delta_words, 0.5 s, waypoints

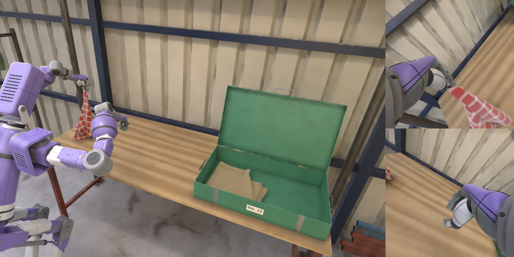R -392 697 1208, -5 99 12, 43 -9 90, 28, tips 15 25 124, 21 69 125, 4 69 125, -13 70 122. L -673 580 1510, 12 97 21, -73 23 -65, 0, tips 14 -57 119, 22 -47 125, 4 -49 125, -13 -47 122. Base. Camera 947, 2 48 87, 100 -4 0

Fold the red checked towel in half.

R right 0t500500500i500500500m500500500r500500500 L left 6 up 70 away 8 tipaway 3 ccw 2 tipright 2t507473481i496521488m501512493r500499500 B500500500
